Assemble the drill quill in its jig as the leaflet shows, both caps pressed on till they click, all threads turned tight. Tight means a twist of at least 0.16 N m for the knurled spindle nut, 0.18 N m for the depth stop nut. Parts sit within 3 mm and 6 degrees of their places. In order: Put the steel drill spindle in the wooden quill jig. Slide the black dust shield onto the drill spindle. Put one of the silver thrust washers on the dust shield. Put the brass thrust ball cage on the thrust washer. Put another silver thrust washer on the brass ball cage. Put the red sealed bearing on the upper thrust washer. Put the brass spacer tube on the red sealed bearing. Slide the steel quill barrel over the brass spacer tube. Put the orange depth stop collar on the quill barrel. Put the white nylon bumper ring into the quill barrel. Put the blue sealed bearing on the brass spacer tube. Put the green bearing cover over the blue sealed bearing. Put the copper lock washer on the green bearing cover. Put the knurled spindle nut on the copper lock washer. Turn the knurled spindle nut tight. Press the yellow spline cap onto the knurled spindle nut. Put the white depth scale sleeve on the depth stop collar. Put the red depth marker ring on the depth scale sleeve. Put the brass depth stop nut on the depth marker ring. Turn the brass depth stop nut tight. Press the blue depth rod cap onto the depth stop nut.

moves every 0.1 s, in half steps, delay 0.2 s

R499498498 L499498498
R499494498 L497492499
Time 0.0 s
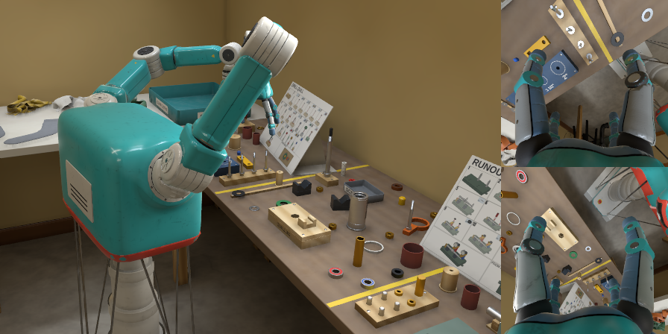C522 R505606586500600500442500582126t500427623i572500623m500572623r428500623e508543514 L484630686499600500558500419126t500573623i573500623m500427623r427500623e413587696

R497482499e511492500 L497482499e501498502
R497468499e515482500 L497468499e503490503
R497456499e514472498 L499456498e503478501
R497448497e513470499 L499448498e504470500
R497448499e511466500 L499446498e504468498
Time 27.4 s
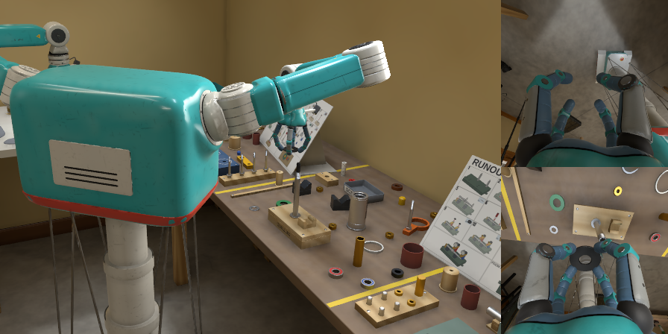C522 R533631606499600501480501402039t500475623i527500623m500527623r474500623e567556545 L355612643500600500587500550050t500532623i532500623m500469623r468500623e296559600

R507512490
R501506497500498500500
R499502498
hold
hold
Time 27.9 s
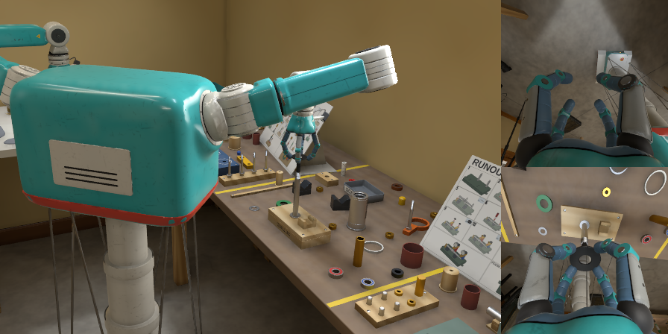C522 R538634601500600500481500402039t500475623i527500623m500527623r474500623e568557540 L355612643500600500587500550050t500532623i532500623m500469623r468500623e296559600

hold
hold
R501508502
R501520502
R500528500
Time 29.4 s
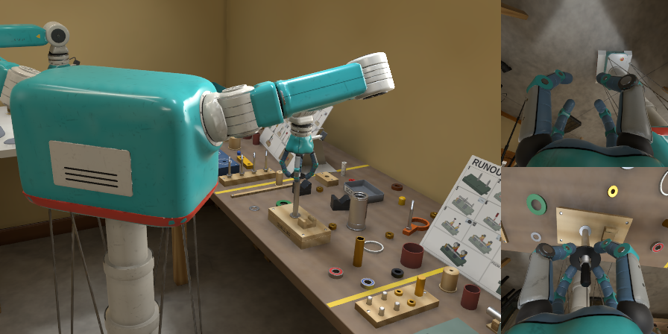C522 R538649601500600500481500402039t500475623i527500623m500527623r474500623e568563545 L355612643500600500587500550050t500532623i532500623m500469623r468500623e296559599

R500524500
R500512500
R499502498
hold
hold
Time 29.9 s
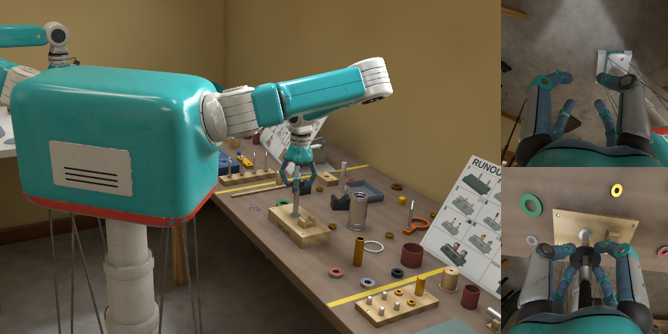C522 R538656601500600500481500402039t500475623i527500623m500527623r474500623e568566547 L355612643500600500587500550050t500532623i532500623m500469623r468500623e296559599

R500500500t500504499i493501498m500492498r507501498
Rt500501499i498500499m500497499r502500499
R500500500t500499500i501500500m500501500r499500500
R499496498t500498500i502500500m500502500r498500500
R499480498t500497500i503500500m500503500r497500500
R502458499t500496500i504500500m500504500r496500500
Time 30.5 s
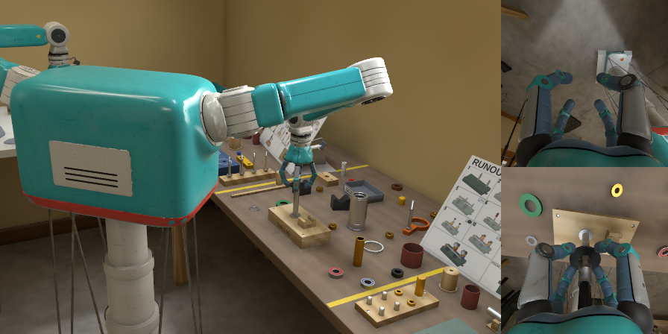C522 R538656601500600500481500402041t500473623i528500623m500528623r473500623e568566547 L355612643500600500587500550050t500532623i532500623m500469623r468500623e296559599

R501432497t500495500i504500500m500504500r495500500
R497412499t500496500r496500500
R487404510r497500500e493460490
R474410525500496500500e486462513
R450444546500494500500
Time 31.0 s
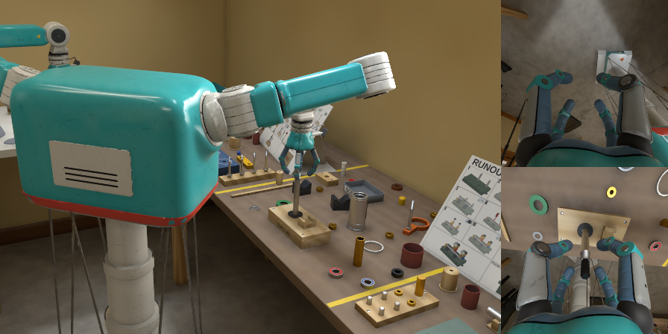C522 R538643601500600501481501402052t500468623i533500623m500533623r468500623e569561543 L355612643500600500587500550050t500532623i532500623m500469623r468500623e296559600

R432484563498492501500
R429522568498492501500
R434550564500492500500
R439566555500492500500
R445574548502492499500
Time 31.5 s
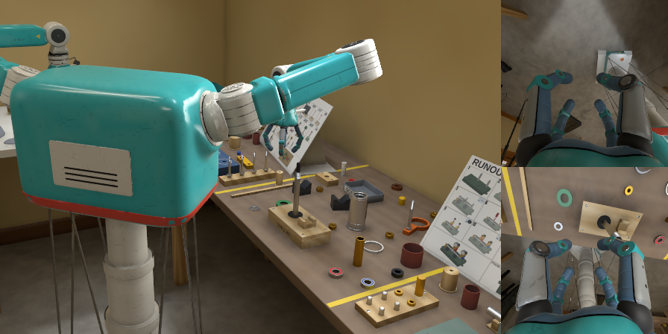C522 R525633614500600500486500401053t500467623i533500623m500534623r466500623e562557557 L355612643500600500587500550050t500532623i532500623m500469623r468500623e296559599

R451584543503492501500
R458590538501492502500e459552560
R469596529500492500500e461556550
R477596521502494499500
R485590511
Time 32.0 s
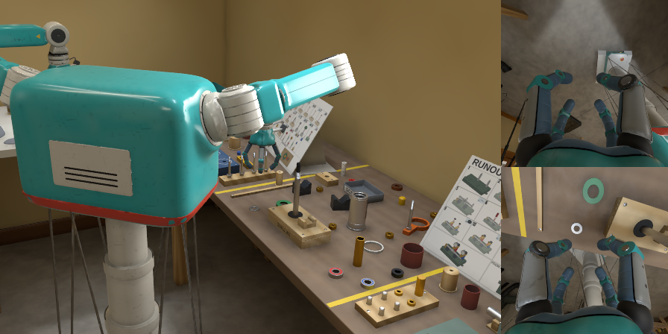C522 R511655628500600499494499400053t500467623i533500623m500534623r466500623e551570577 L355612643500600500587500550050t500532623i532500623m500469623r468500623e296559599

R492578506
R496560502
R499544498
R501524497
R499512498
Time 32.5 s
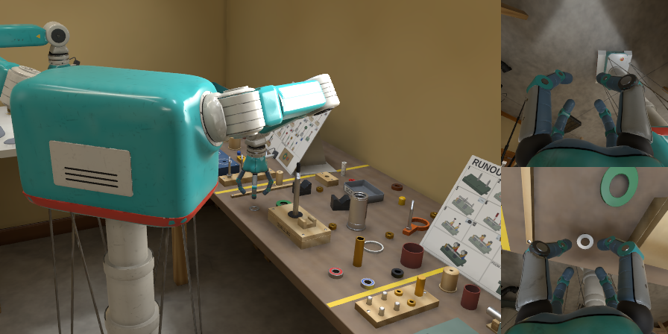C522 R507678631500600500497500400054t500467623i533500623m500534623r466500623e544585584 L355612643500600500587500550050t500532623i532500623m500469623r468500623e296559599

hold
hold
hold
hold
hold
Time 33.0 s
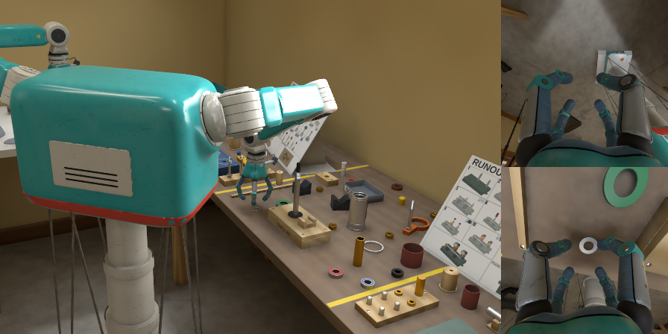C522 R507682631500600500497500400054t500467623i533500623m500534623r466500623e544588584 L355612643500600500587500550050t500532623i532500623m500469623r468500623e296559599

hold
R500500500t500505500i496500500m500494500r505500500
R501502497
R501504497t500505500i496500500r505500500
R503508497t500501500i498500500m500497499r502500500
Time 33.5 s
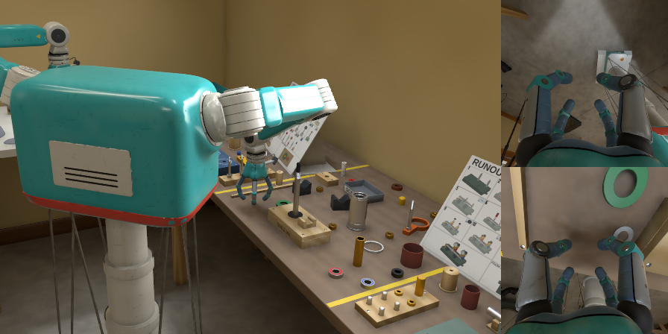C522 R508682631500600500496500400051t500468623i533500623m500533623r467500623e544588584 L355612643500600500587500550050t500532623i532500623m500469623r468500623e296559599

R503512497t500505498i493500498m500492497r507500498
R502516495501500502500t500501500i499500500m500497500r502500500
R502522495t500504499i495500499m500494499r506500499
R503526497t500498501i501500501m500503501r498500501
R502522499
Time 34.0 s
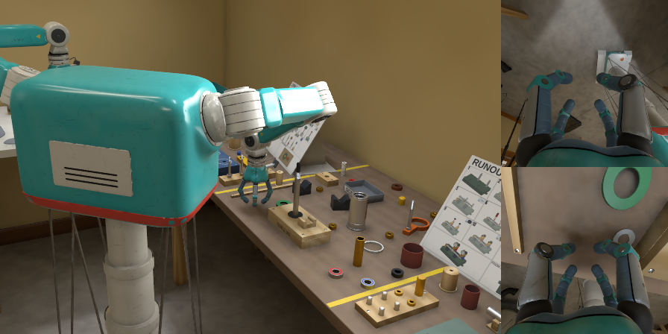C522 R508685631500600500496500400036t500474622i526500622m500524622r475500622e544590584 L355612643500600500587500550050t500532623i532500623m500469623r468500623e296559599

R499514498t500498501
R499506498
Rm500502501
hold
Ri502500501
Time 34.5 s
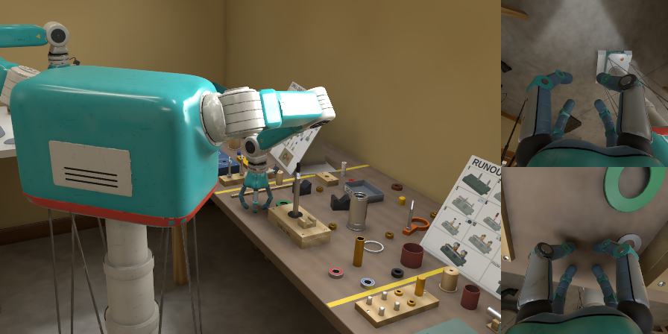C522 R509690631500600501497501400039t500473623i526500622m500526623r473500623e543593584 L355612643500600500587500550050t500532623i532500623m500469623r468500623e296559599

R499500498t500495500i506500501m500507501r495500500
R499484498t500485500i517500501m500518501r484500500
R502464495t500479499i524500500m500525500r482500500
R509450485500500504500t500487500i516500500m500516500r487500500
R514450472500500509500t500496500i506500499m500505499r494500500
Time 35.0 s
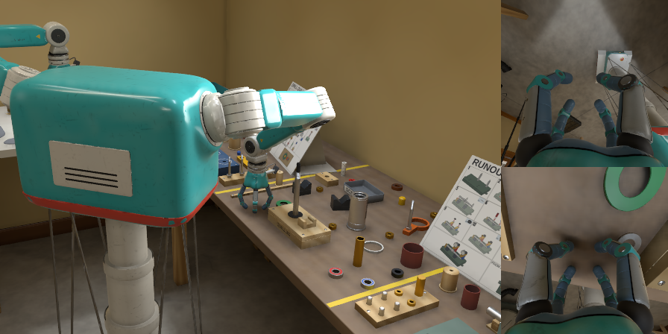C522 R509689630500600500497500400051t500467623i532500623m500532623r468500623e543592584 L355612643500600500587500550050t500532623i532500623m500469623r468500623e296559599

R517470469500500511500i499500500
R514492472m500498500
R507502482500500504500
R501500493
hold
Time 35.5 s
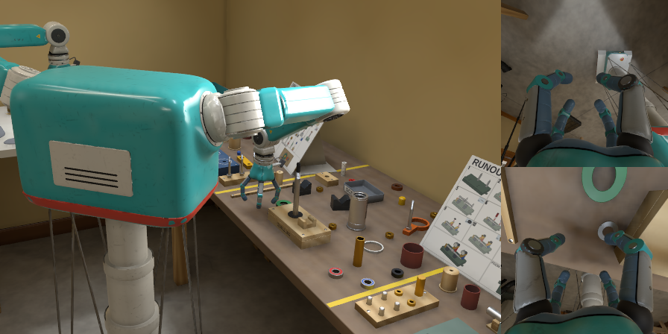C522 R512681625494600501496500400076t500456623i545500623m500545623r456500623e551586578 L355612643500600500587500550050t500532623i532500623m500469623r468500623e296559599

hold
hold
R500514496
R499526492
R499530492
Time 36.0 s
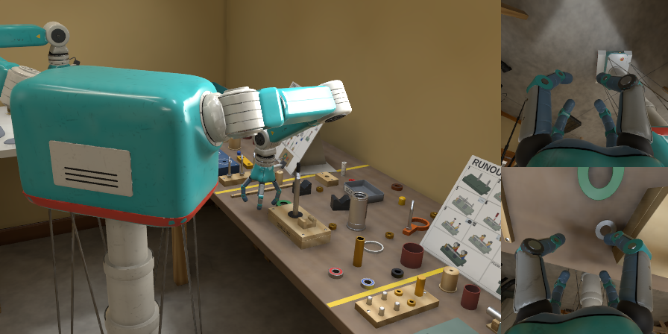C522 R512681624493600501496500400075t500456623i544500623m500545623r456500623e552586577 L355612643500600500587500550050t500532623i532500623m500469623r468500623e296559599

R500526496
R499520498e492510506
R499514498
hold
hold
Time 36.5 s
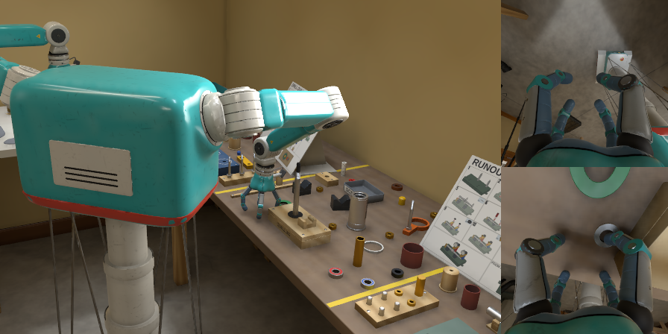C522 R512689623493600500497500400075t500456623i544500623m500545623r456500623e550591578 L355612643500600500587500550050t500532623i532500623m500469623r468500623e296559599

hold
R491500504
R481500511
R470500517
R467500519
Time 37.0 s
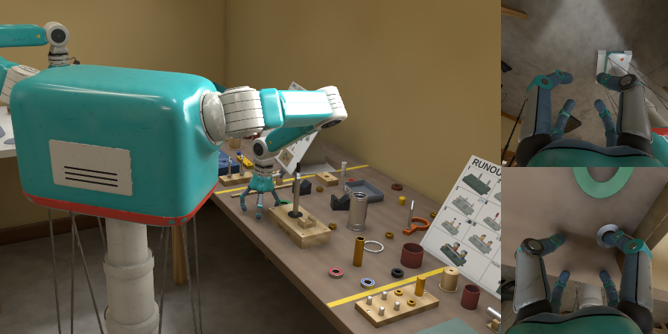C522 R511689624493600501496500400075t500456623i545500623m500545623r456500623e550591578 L355612643500600500587500550050t500532623i532500623m500469623r468500623e296559600

R467500519
R468500516i497500501
R472500515
R479498511i496500501
R487486506
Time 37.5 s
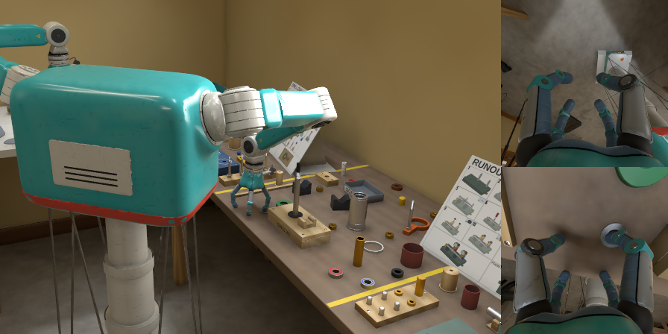C522 R503689628494600500496500400075t500456623i547500623m500545623r456500623e544593583 L355612643500600500587500550050t500532623i532500623m500469623r468500623e296559600

R498472501500504500500i495500500
R514462498499514498500i499500500
R524464496500520496500
R518478496500514496500i501500500
hold
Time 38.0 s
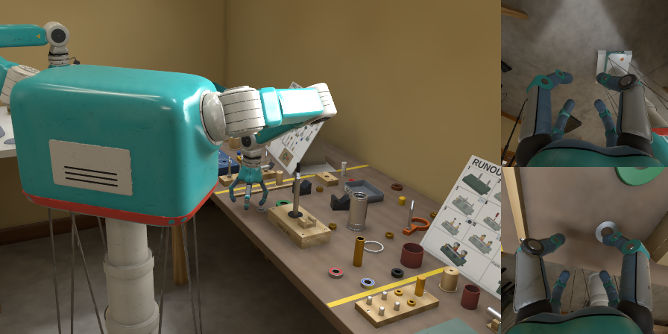C522 R503684630494600501490500401075t500456623i543500624m500545623r456500623e544590584 L355612643500600500587500550050t500532623i532500623m500469623r468500623e296559600

hold
R500498500
R504498498500502500500t500504500i496500500m500496500r504500500
R518498496499510498500t500512500i488500500m500488500r512500500
R533500496498518495500t500512500i488500500m500488500r512500500
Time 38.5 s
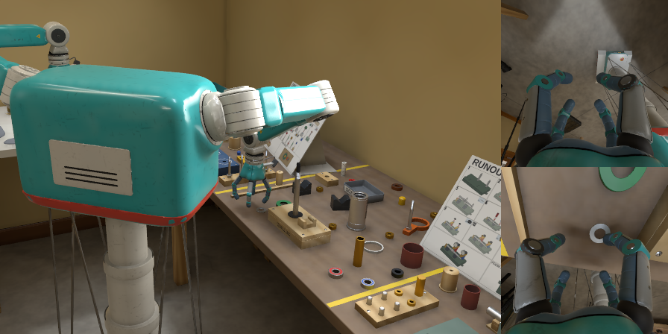C522 R505682630496600501486500401075t500456623i543500624m500544623r456500623e545588583 L355612643500600500587500550050t500532623i532500623m500469623r468500623e296559600

R535500495498518495500t500512500i488500500m500488500r512500500
R527498497498514496500t500503499i495500498m500496499r505500499
R516498497501508497500t500507498i489500497m500490497r510500497
R508498499501504497500t500501500i498500500m500499500r501500500
Rt500504499i495500499m500495499r505500499
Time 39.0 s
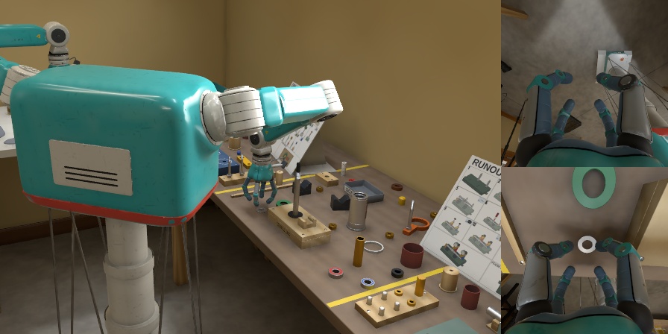C522 R512682629500600500473500404048t500470623i529500623m500531623r470500623e547588582 L355612643500600500587500550050t500532623i532500623m500469623r468500623e296559600

R500496500500502500500t500500501i502500501m500500501r500500501
Rt500501500i497500500m500497500r503500500
R499498498500500500500t500500501i502500501m500500501r499500501
Rt500502499i496500499m500496499r503500499
Rt500500501i502500501m500501501r498500501
R499500498
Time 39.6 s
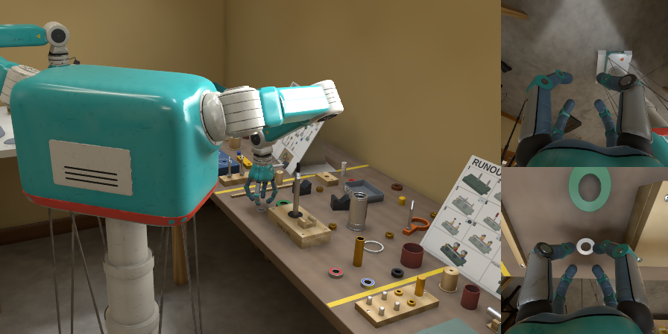C522 R513683629500600500471500404040t500473623i525500623m500526623r474500623e547587581 L355612643500600500587500550050t500532623i532500623m500469623r468500623e296559600

R501512497t500499501i503500501r498500501
R505524496m500501500
R503530497
R501528497
R499520498
R500512500
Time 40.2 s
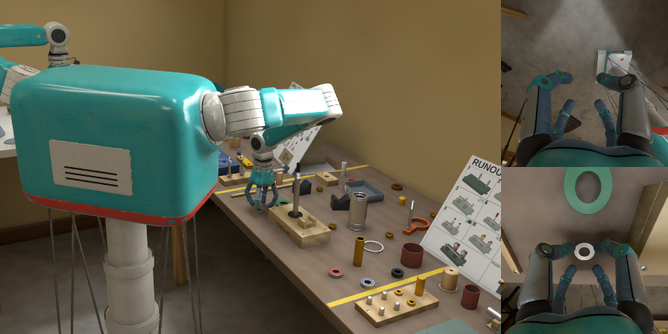C522 R513687628500600500472500404040t500473623i527500623m500527623r473500623e547591581 L355612643500600500587500550050t500532623i532500623m500469623r468500623e296559600

R499506498
Rt500499500
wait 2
R499508498t500504500i496500500m500496500r504500500
Rt500505500r505500500
Rt500505500m500495500
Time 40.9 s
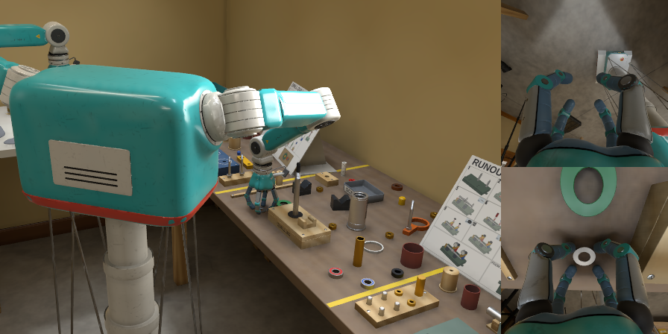C522 R513690628501600500472500404041t500473623i527500623m500527623r473500623e546593582 L355612643500600500587500550050t500532623i532500623m500469623r468500623e296559600

Rt500505500i496500500m500495500r505500500
Rt500505500i496500500r505500500
Rt500505500i496500500m500495500r505500500
R499508494497500499500t500505500i496500500m500495500r505500500
Rt500505500i501500500m500501500r505500500
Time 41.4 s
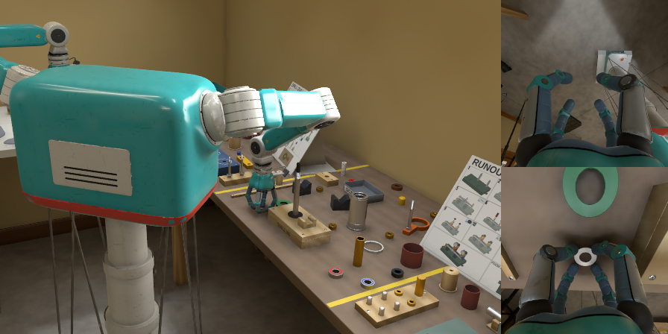C522 R513690629500600501472501404030t500479623i522500623m500522623r479500623e546593582 L355612643500600500587500550050t500532623i532500623m500469623r468500623e296559600

Rt500505497i494500497m500493497r507500497
Rt500506497i491500496m500491496r508500496
Rt500506497i491500497m500490497r509500496
Rt500505498i490500497m500490496r510500496
Rt500506498i489500496m500489496r511500495
R501502493t500507497i487500495m500487495r512500494
R501496493t500508497i486500495m500486494r514500494
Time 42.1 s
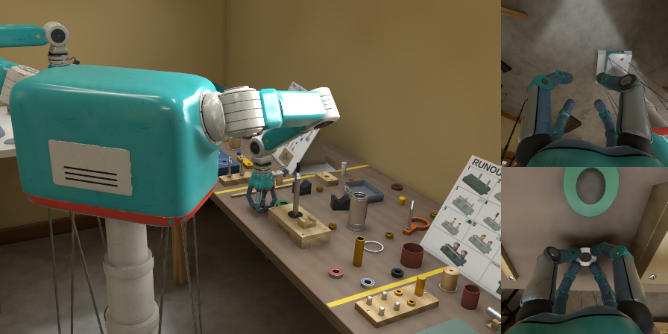C522 R513690629501600500472500404022t500484622i520500622m500519623r483500623e545593582 L355612643500600500587500550050t500532623i532500623m500469623r468500623e296559600

R500492496t500509496i485500494m500485493r515500493
R499486498t500510495i484500492m500484492r516500492
R500470500i483500492m500483492r517500491e504476500
R500456500t500504498m500492497r508500496
R502436499t500492505i510500506m500509506r491500506
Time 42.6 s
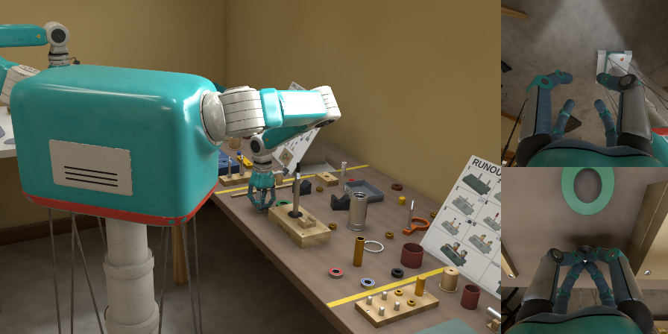C522 R513688628501600499472500404003t500492619i508500618m500508618r493500618e546592582 L355612643500600500587500550050t500532623i532500623m500469623r468500623e296559600

R501450497t500497504i505500505m500505505r495500505
Rt500499503i503500504m500502504r498500504
R499496498t500503501i499500502m500498501r502500501
Rt500505500i497500501m500496500r504500500
Rt500505500i496500500m500495500r505500500
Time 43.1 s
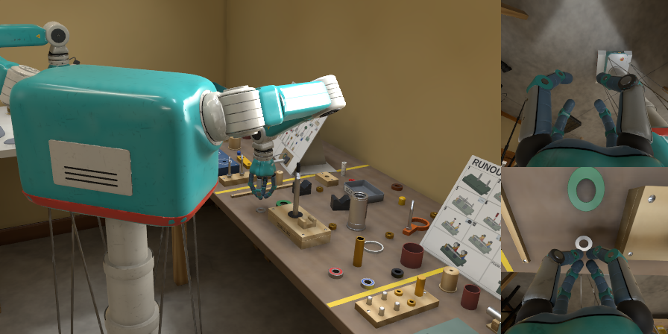C522 R513678628501600499472500404010t500489623i513500623m500512623r489500623e548584581 L355612643500600500587500550050t500532623i532500623m500469623r468500623e296559600

Rt500505500i495500500m500495500r505500500
R499498498t500505500i495500500m500495500r506500500
R499502498500498500500t500491499i507500499m500508499r491500499
R499506498500494500500t500484499i516500499m500517499r483500498
R500510500501488502500t500482499i517500499m500518499r481500498
